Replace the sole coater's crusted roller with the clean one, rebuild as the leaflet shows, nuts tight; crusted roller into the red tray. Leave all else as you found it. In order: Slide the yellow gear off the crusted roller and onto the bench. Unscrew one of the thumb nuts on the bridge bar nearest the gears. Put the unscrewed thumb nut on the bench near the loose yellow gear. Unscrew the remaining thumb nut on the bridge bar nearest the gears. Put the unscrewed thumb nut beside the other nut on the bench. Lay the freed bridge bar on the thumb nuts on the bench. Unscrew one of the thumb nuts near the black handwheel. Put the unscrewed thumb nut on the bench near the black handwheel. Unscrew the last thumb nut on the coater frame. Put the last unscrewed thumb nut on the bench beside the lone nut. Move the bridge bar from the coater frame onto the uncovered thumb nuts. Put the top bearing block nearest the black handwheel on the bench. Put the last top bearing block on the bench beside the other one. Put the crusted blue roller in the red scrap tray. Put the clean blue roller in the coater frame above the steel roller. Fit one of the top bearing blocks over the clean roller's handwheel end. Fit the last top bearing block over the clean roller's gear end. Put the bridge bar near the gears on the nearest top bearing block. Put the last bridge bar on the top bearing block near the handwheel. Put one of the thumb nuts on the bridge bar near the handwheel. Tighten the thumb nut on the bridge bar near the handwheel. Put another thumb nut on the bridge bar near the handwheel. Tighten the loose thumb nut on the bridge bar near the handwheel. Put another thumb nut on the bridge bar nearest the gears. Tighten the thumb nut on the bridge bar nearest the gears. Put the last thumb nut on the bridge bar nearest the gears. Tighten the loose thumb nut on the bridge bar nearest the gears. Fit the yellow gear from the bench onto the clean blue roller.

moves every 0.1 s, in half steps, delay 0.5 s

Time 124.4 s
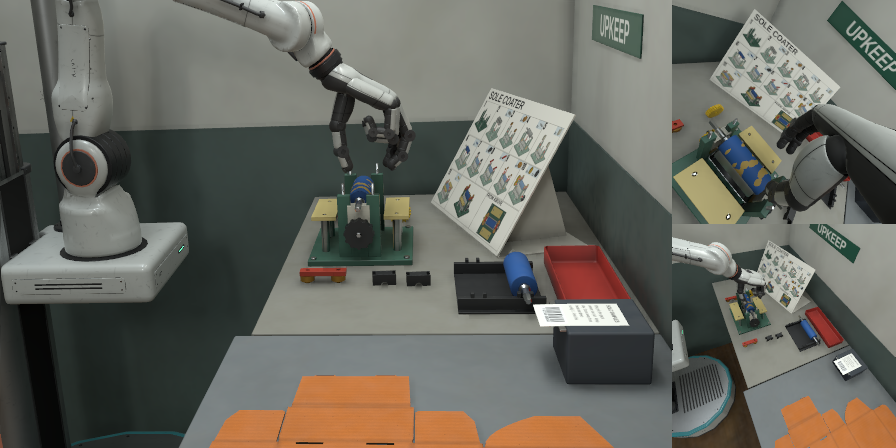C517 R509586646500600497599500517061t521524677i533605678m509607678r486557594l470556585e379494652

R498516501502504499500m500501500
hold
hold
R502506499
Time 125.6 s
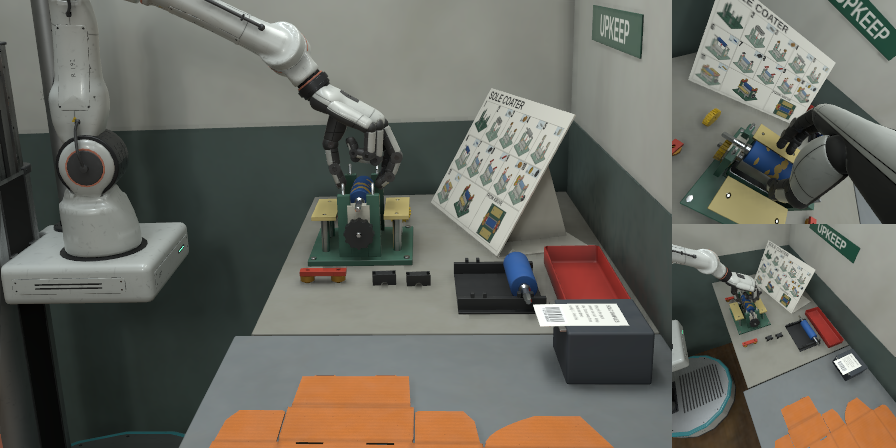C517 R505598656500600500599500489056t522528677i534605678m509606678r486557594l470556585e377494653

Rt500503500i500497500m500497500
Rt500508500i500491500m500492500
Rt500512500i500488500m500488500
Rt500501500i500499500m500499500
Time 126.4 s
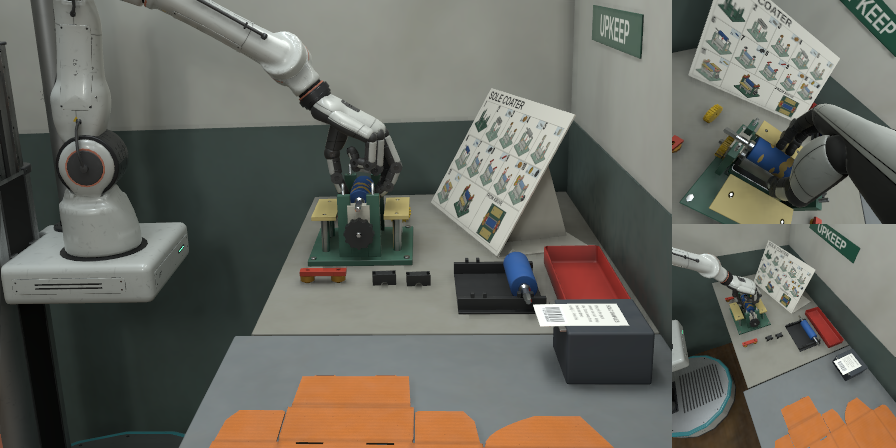C517 R505602656500600500599500489046t522533677i534599678m509600678r486557594l470556585e378494653

Rt503534489i498481495m499482494r500500496l501501496
Rm499483494r500500496
Rt503535488r500501496l500501497
Rr500501496l500501497
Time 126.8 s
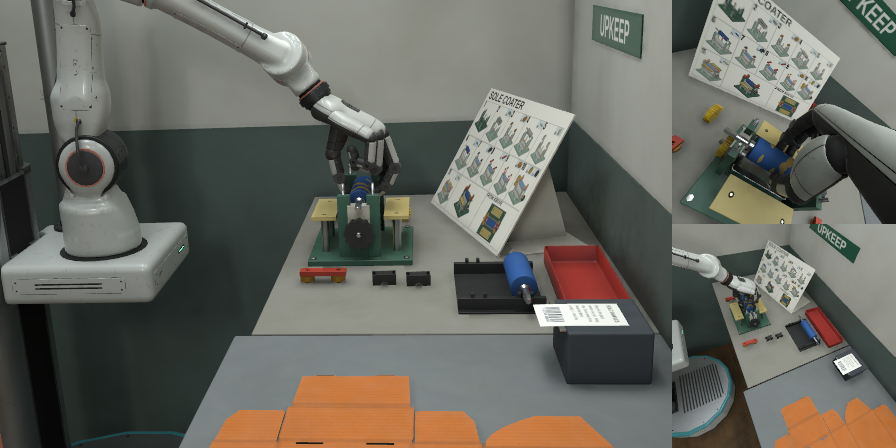C517 R505602656500600500599500489038t522538676i534597678m509597677r486557591l470556582e378494653

hold
R500496500r499501497l500501497
R500484500
R499468498
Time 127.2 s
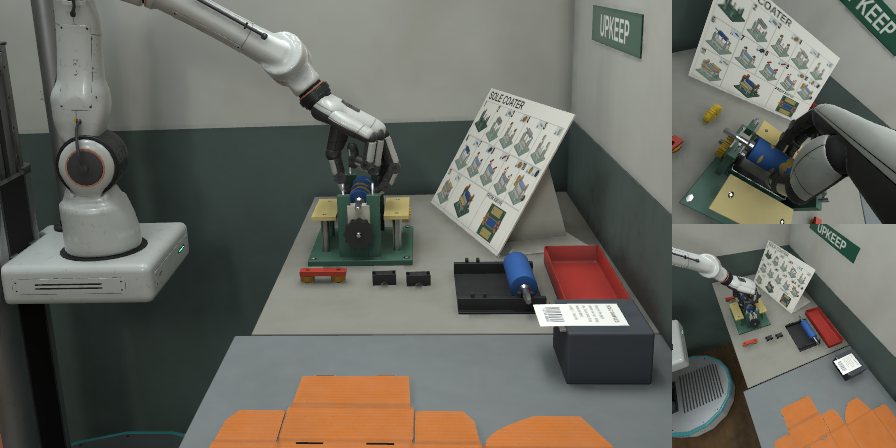C517 R505602656500600500599500489037t522538676i534595678m509596677r486557586l470557577e378494653

R501446498499500498500r500502498l500501499
R506432492499500496500
R530422473498500494500
R553424452500500494500r499502499
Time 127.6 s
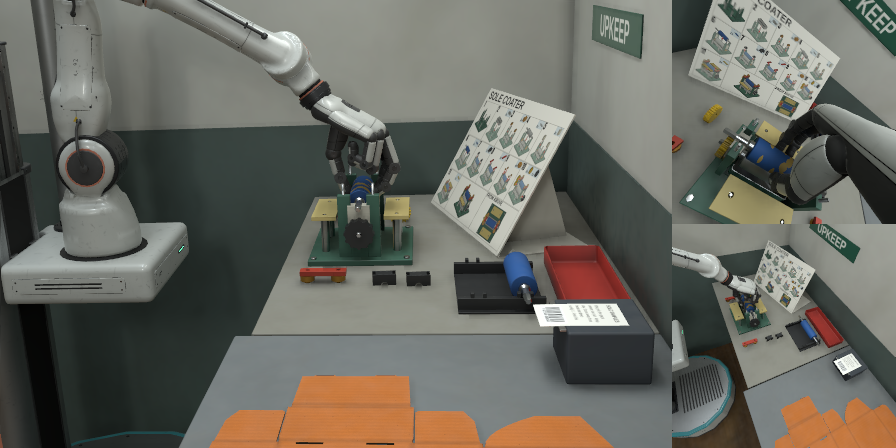C517 R505602656500600500599500489037t522538676i534596678m509596677r486558582l470558574e378494653

R575446434500498494500
R587474425498500494500
R594494417498500492500
R594506417499500490500
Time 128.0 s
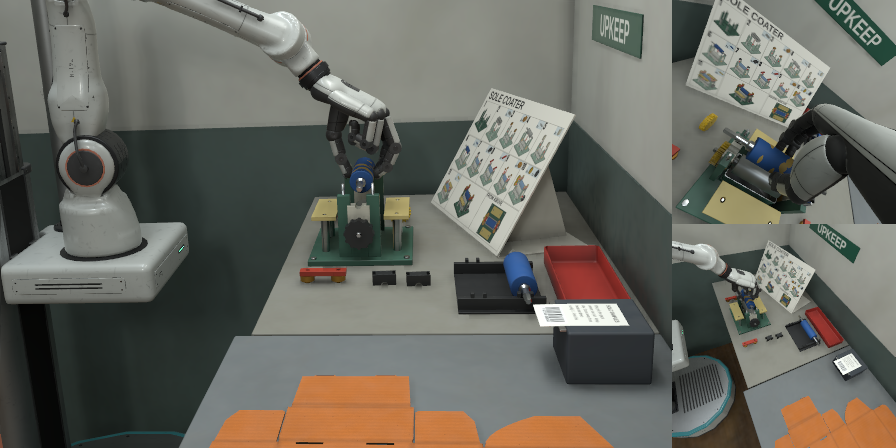C517 R507591654502600499599498489037t522538676i534596678m509596677r486560580l469559572e374494653

R594514417499502490500
R592522419497502488500
R590526420497500488500
R590530420499500488500
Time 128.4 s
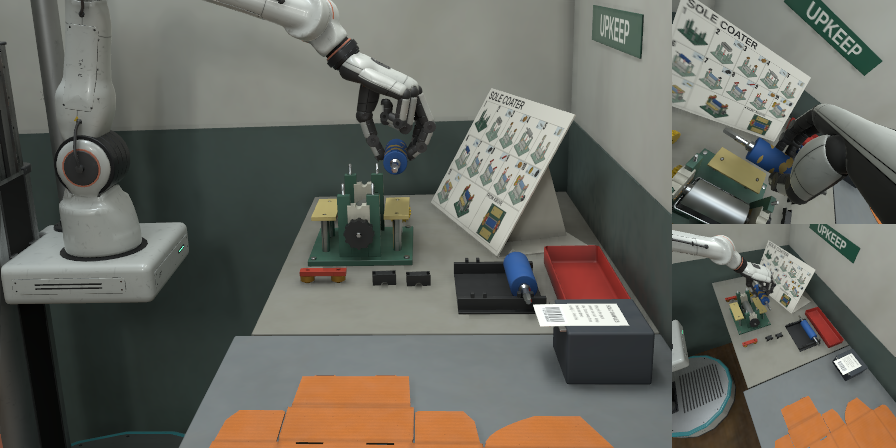C517 R524581640506600499599494490037t522538676i534596678m509596677r485561579l469560572e385495651

R590532420499502488500
R587536423499502488500
R589538422497502488500
R589542424497502488500
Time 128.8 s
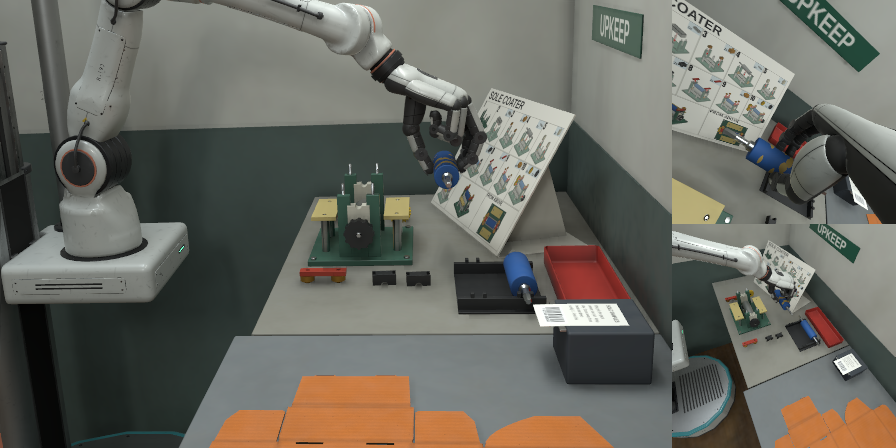C517 R545586623510599499599489490037t522538676i534596678m509596677r485561579l469560572e405499646

R588544427498502486500
R586546427498502486500
R577546434499500488500
R568544444497500488500
